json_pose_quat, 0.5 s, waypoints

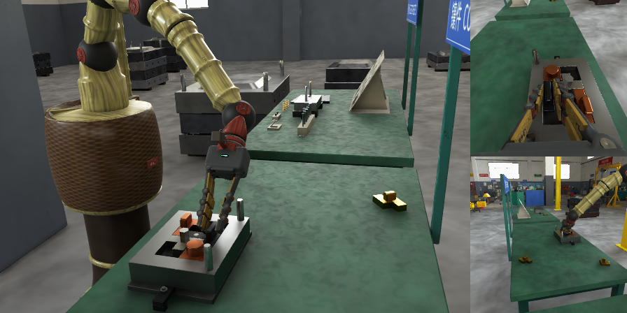R 667 -429 86, 8 -77 -64, -99 -11 0, 24. Camera 1055 -1116 501, -41 85 -33, 91 41 -5
{"arm": {"position": [0.667, -0.429, 0.086], "rotation": [0.285, 0.673, -0.604, 0.318], "gripper": 0.024}}

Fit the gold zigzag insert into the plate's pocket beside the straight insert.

{"arm": {"position": [0.686, -0.397, 0.138], "rotation": [0.281, 0.679, -0.598, 0.321], "gripper": 0.062}}
